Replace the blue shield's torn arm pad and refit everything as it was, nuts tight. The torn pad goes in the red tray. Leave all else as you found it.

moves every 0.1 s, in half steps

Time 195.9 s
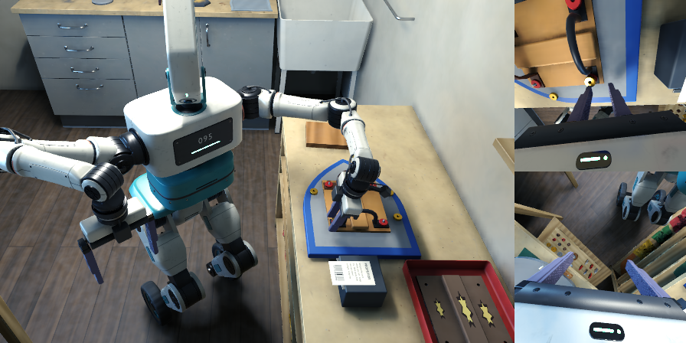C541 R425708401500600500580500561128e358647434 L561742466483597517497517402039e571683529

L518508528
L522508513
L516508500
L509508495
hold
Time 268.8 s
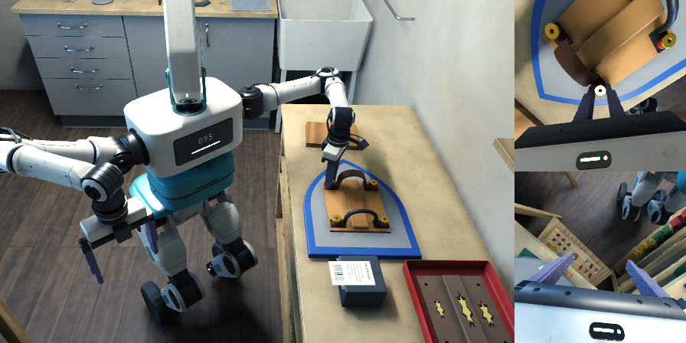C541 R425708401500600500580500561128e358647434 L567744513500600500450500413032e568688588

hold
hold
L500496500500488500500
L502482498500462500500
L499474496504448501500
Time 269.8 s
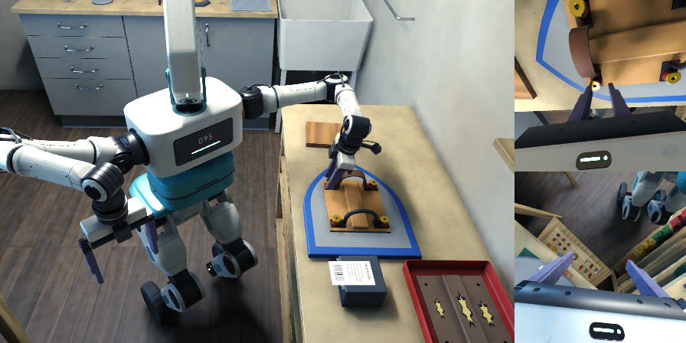C541 R425708401500600500580500561128e358647434 L565741510483597518497517402039e573686573

L500514500
hold
hold
hold
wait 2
L507506493
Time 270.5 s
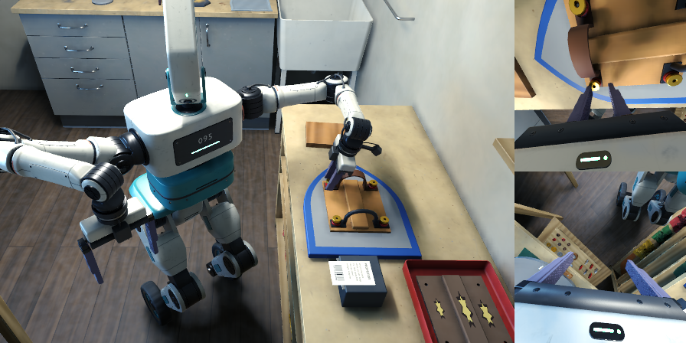C541 R425708401500600500580500561128e358647434 L565741510483597518497517402039e573686573

L512508486
L501508478
L482506474
L473506492
L478506513
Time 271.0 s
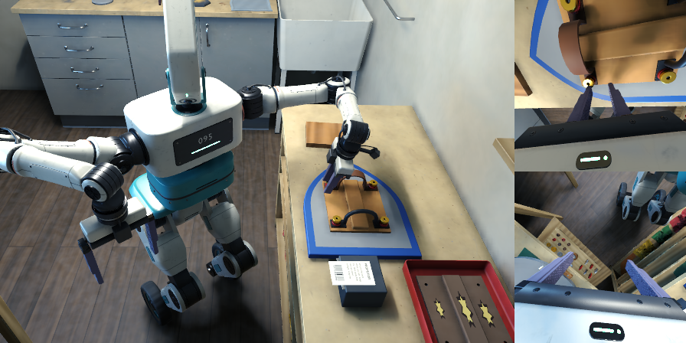C541 R425708401500600500580500560128e358647434 L562741507484597518497518402039e574686569

L496508529
L518508528
L531508506
L528508482e503494481
L506508471
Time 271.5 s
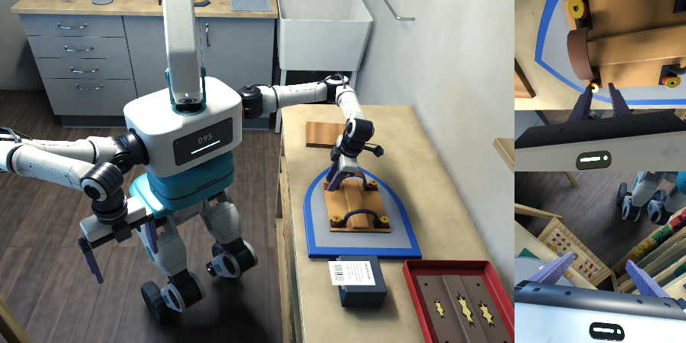C541 R425708401500600500580500561128e358647434 L566741509483597518498518402040e573686571

L482508474
L471508494
L474508518
L496508531
L518508530
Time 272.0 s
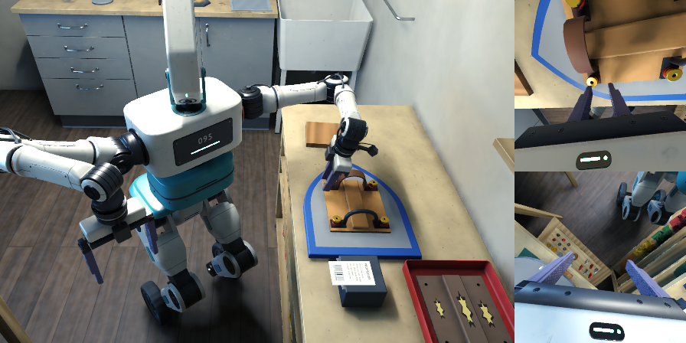C541 R425708401500600500580500560128e358647434 L563741510483597517497517401039e573686572

L529508506
L528508482
L506508471
L482508474
L471508494
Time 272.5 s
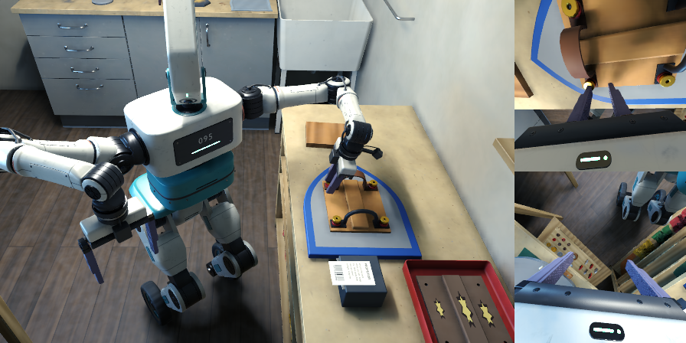C541 R425708401500600500580500561128e358647434 L564742506483597518497518402039e574686569

L472508518
L494508531
L518508528
L529508506
L528508482
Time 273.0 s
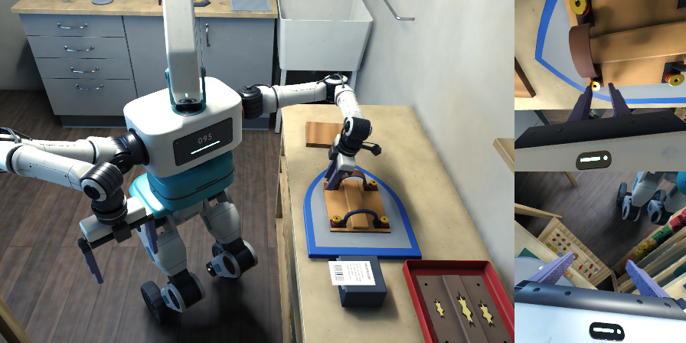C541 R425707401500600500580500561128e358647434 L565742510483597518497517402040e573687573

L506508471
L482508474
L471508496
L472508518
L494508531
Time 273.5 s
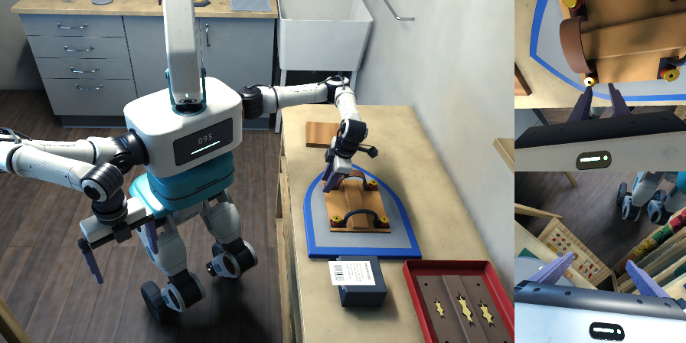C541 R425708401500600500580500560128e358647434 L562742509484597517497517402039e574686570

L518508528
L529508506e499498504
L528508482e503492481
L506508471
L484508474
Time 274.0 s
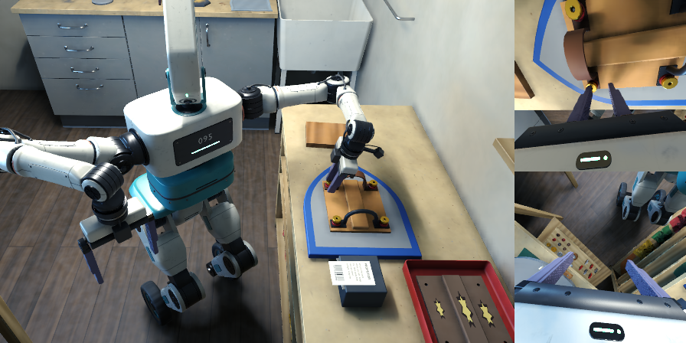C541 R425708401500600500580500561128e358647434 L566742507483597518497518402040e574686570

L471508494
L472508518
L494508531
L518508530
L529508506
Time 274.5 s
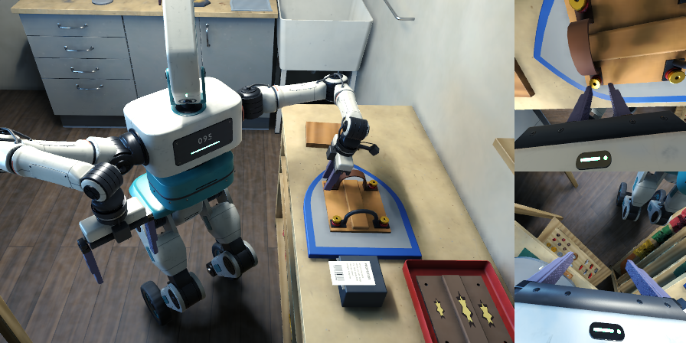C541 R425708401500600500580500560128e358647434 L564742511483597517497517401039e573686574

L528508482
L506508471
L484508474
L471508494
L472508518
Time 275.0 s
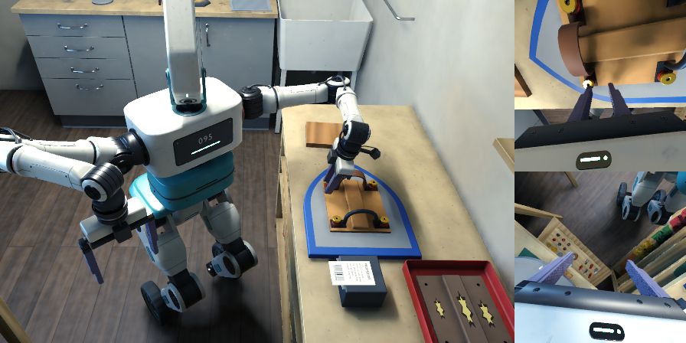C541 R425708401500600500580500561128e358647434 L564742506484597518497518402039e574686569

L494508531
L518508528
L529508506
L528508484
L506508471
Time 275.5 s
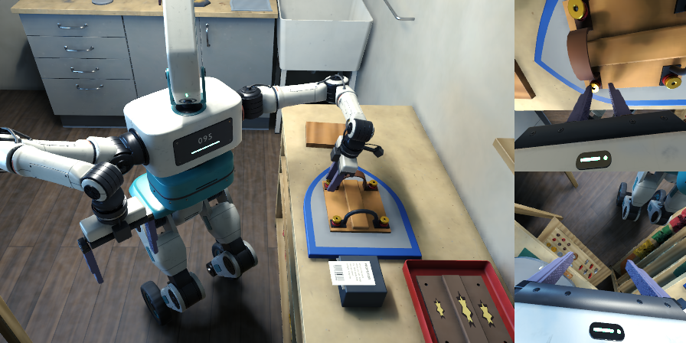C541 R425707401500600500580500561128e358647434 L566742509483597518498518402040e573686572

L484508474
L471508494
L472508518
L494508531
L517508530
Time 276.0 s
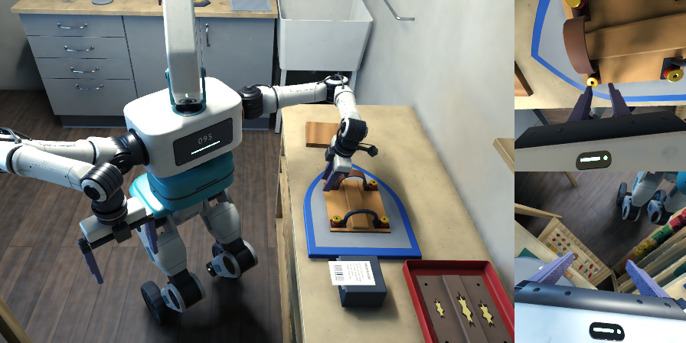C541 R425708401500600500580500560128e358647434 L563742510483597517497517401039e573687572

L520508513
L514508500
L509508495
hold
hold
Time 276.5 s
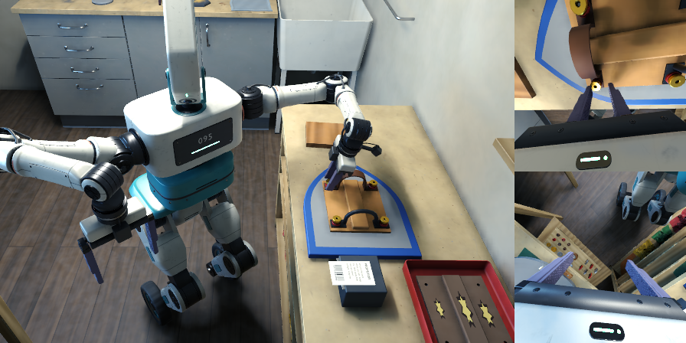C541 R425708401500600500580500561128e358647434 L565742511483597518497518402039e573687573

hold
L508508489
L511508480e503494481
L498508474e503490481
L482508474e503494479
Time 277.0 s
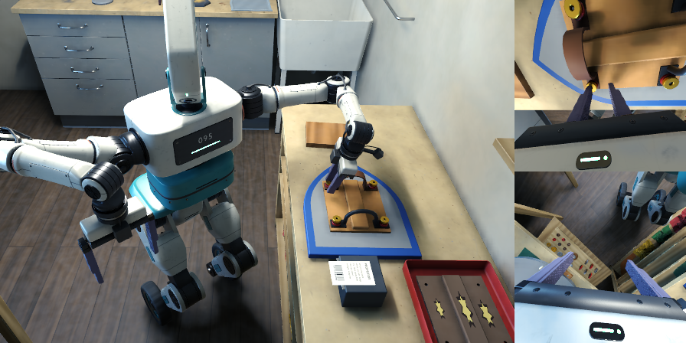C541 R425707402500600500580500561128e358647434 L565742507483597518498518402040e574686570

L473508492e500502498
L474508516
L494508529
L518508528
L531508508
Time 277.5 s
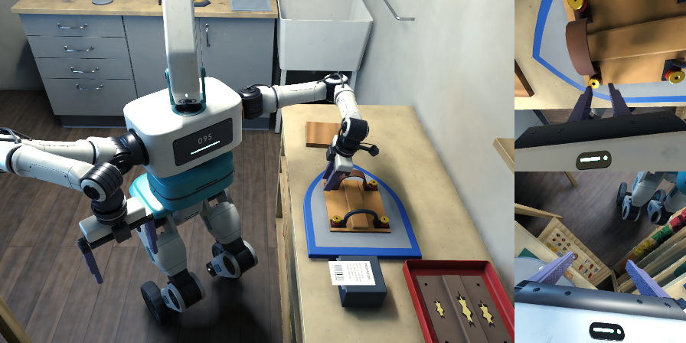C541 R425708401500600500580500560128e358647434 L564742510483597517497517402039e573686573

L528508484
L506508471
L484508472
L471508494
L472508518
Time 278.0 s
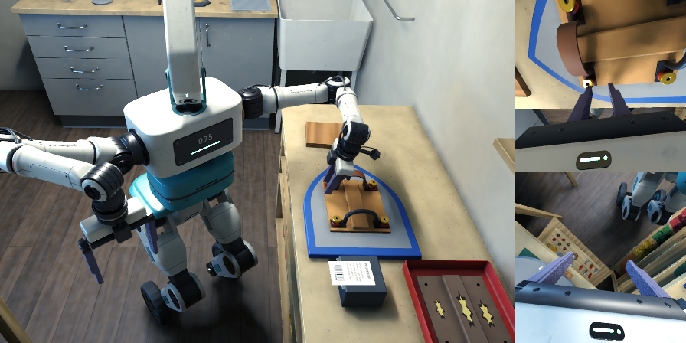C541 R425708401500600500580500561128e358647434 L562742507484597518497518402039e574686569

L496508529
L520508527
L531508506
L528508484
L506508471
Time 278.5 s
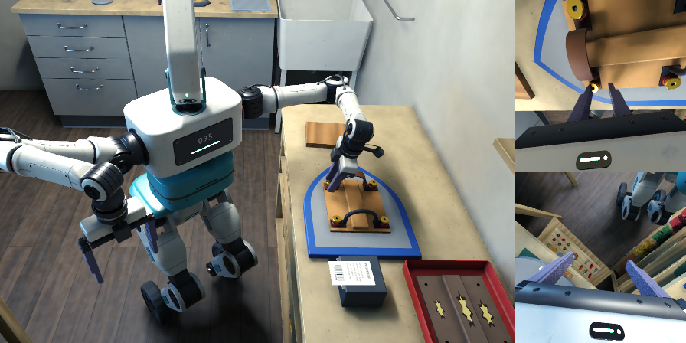C541 R425707401500600500580500561128e358647434 L566742508483597518498518402040e573686571

L482508472
L471508494
L472506518
L494506531
L517508530
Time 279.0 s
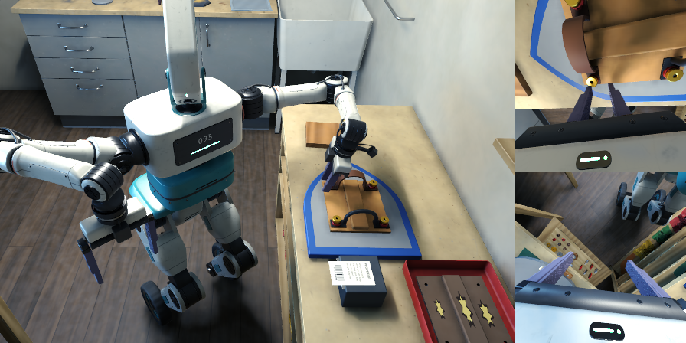C541 R425708401500600500580500560128e358647434 L562742510483597517497517401039e573687572

L522508513
L516506498
L509498495
L506490497498496498500
L505488503490472489500
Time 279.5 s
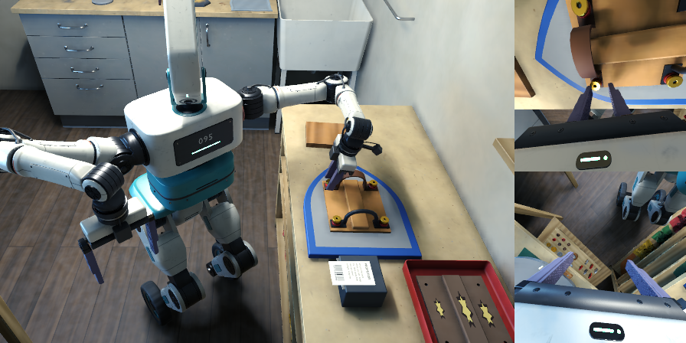C541 R425708401500600500580500561128e358647434 L565741510483597516502516401039e573687573

L505492509483448478500
L508496513482438472500
L510500513486440474500
L507510509494462485500
L503518504
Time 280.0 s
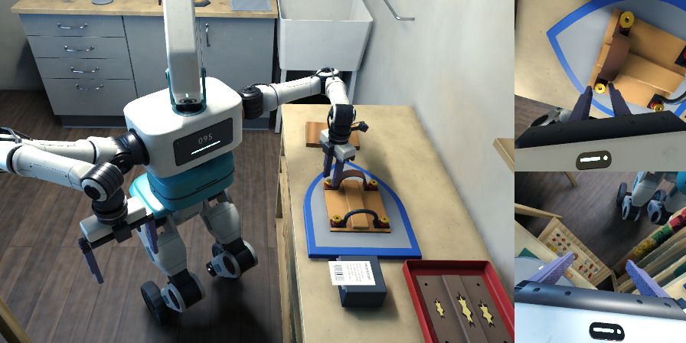C541 R425707401500600500580500560128e358647434 L567742513500600500547500412039e568688587

L500520500500498500500
L498518500
hold
L500504500
hold
hold
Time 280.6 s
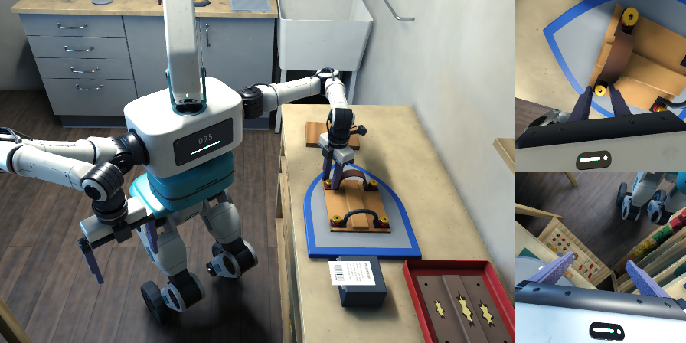C541 R425707401500600500580500561128e358647434 L567745513500600500547500412039e568688588

hold
L500500498500500500461
L502500498
hold
L500500500500506500500
L500500500500538498500
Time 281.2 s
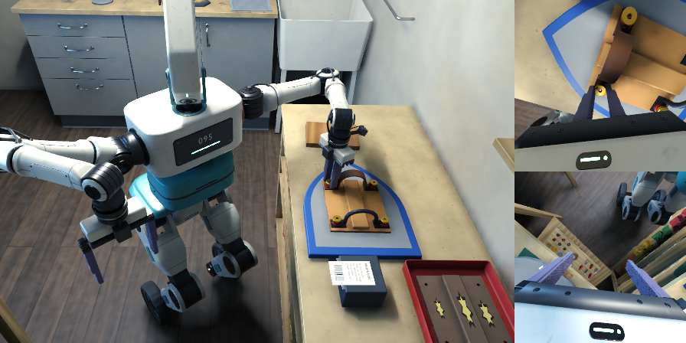C541 R425707401500600500580500561128e358647434 L567745513500600500543500410027e568688587

L500500498500572498500
L500500498500588500500
L500500500500590500500e496496503
L502500500500590500500
L500500498500586500500
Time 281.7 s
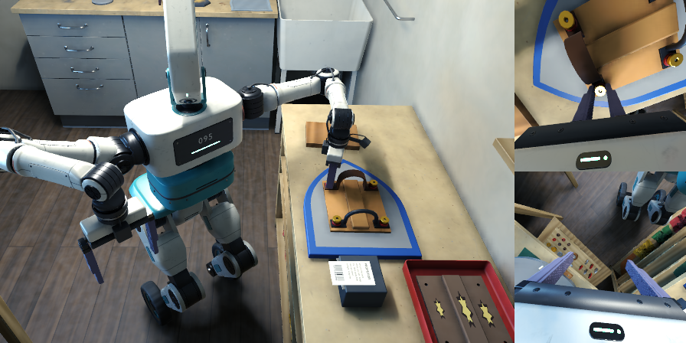C541 R425707401500600500580500561128e358647434 L567745513500600500464500407027e568688588

L498500500500554500500
hold
L500500500500504500500
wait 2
L500500500500502500510
hold
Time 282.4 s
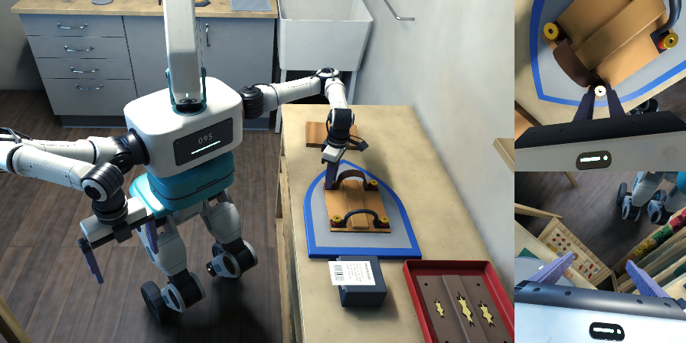C541 R425708401500600500580500561128e358647434 L567745513500600500450500413026e568688588

hold
hold
hold
hold
L500500500500480500500
L500500500500444500500
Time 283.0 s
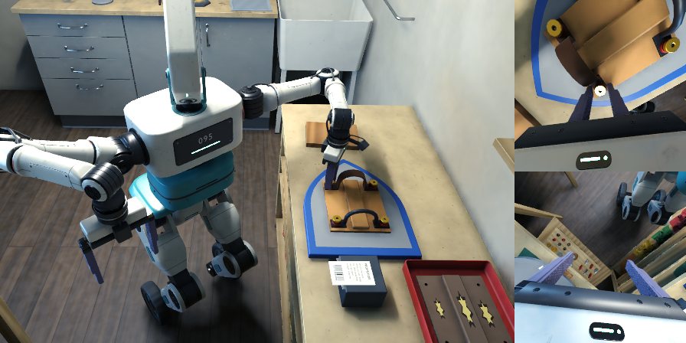C541 R425708401500600500580500561128e358647434 L567745513500600500460500408036e568688588

L500500500500418500500
L500500500500412500500
L500500500500412500500
L500500500498410500500
Re500500500 L500500500498430500500e498494502
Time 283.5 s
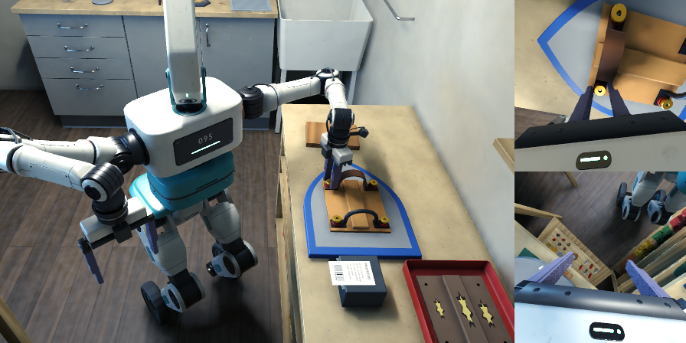C541 R425708401500600500580500561128e358647434 L567745513500600500541499409036e568689588

L500500500500468500500
hold
hold
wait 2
L500500500500500502464
hold
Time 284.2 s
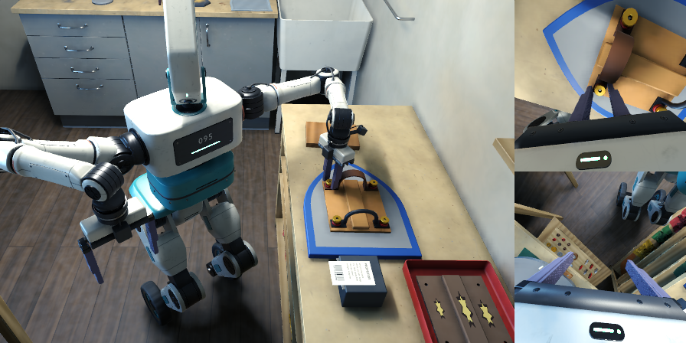C541 R425708401500600500580500561128e358647434 L567745513500600500548500412036e568688588

hold
L498500500500506500500
L498500500500532500500
L500500500500562500500
L500500500500576500500
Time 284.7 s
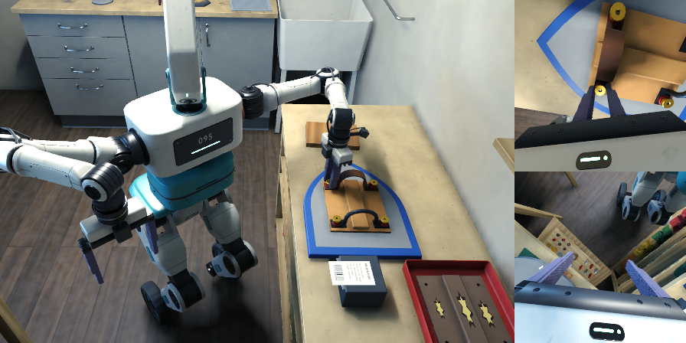C541 R425708401500600500580500561128e358647434 L567745513500600500526500403027e568688588

L500500500500578500500
L500500500500578500500
L500500500500572500500
L500500500500546500500
L500500500500518500500
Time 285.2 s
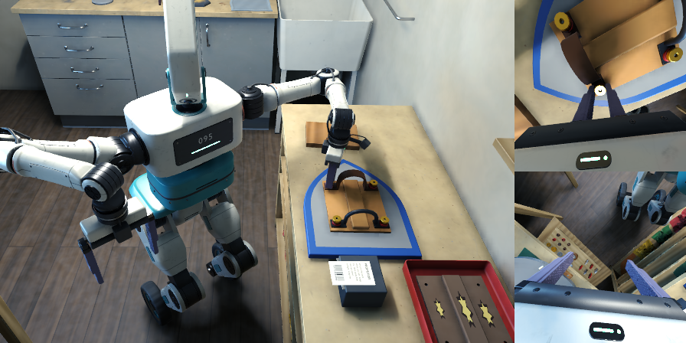C541 R425708401500600500580500561128e358647434 L567745513500600500465500406027e568688587

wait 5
L500500500500500500523
hold
hold
hold
hold
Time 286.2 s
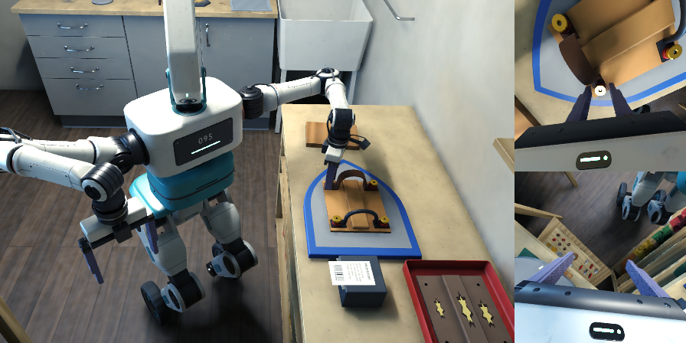C541 R425708401500600500580500561128e358647434 L567745513500600500463500407050e568688587

hold
L500492500
L500480500
L500460498
L500436498500498500500
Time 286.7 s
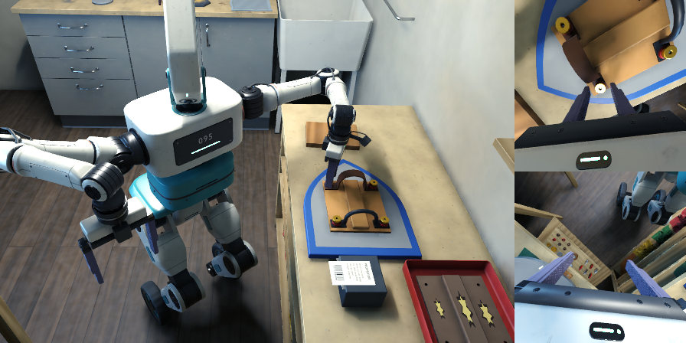C541 R425708401500600500580500561128e358647434 L567740513500600500463500407049e568687587

L503422492500490500500e507476479
L505418479500478500500
L507422467500468500500
L511436462500462500500
L509454466500466500500
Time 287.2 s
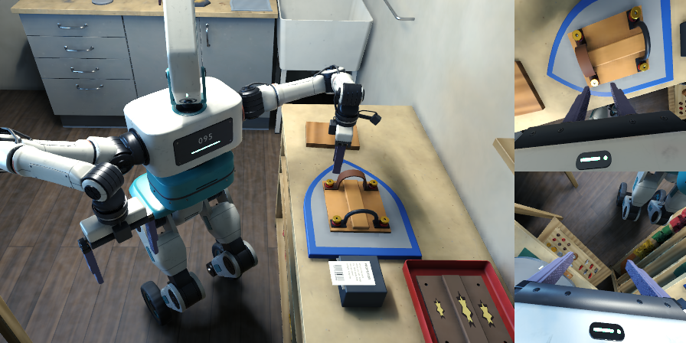C541 R425708401500600500580500561128e358647434 L569719507500600500485500401049e572680576

L506474475500476500500
L504488483500486500500
L501496494500494500500
hold
hold
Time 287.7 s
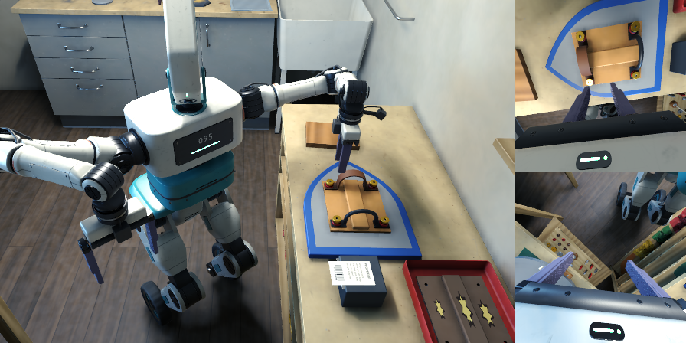C541 R425708401500600500580500561128e358647434 L570715503499600500498500400049e573678572

L500500500
hold
hold
hold
hold
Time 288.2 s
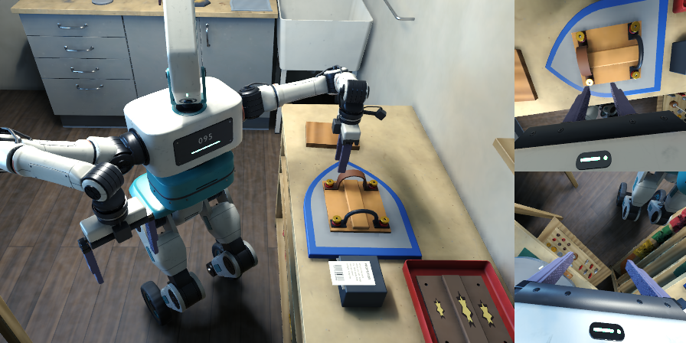C541 R425708401500600500580500561128e358647434 L570715503500600500498500400049e573678572

hold
hold
hold
hold
hold
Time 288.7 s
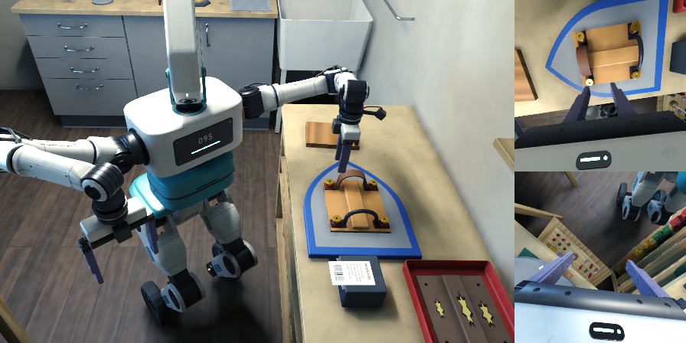C541 R425708401500600500580500561128e358647434 L570715503500600500498500400049e573678572

done
